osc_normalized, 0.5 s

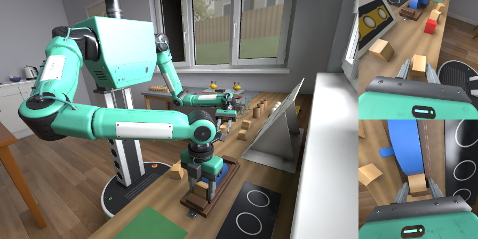R 655 -235 44, -2 1 -100, 100 -1 -2, 54. L 523 214 22, 18 -80 -58, -97 -23 1, 43. Base. Camera 867 -570 430, -59 72 -37, 79 61 -8

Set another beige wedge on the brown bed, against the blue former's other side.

[-0.035, 0.123, 0.377, 0.023, 0.059, -0.088, -0.10, -0.002, -0.015, 0.352, 0.137, -0.217, -0.096, 0.40, 0.000, 0.000, 0.000]
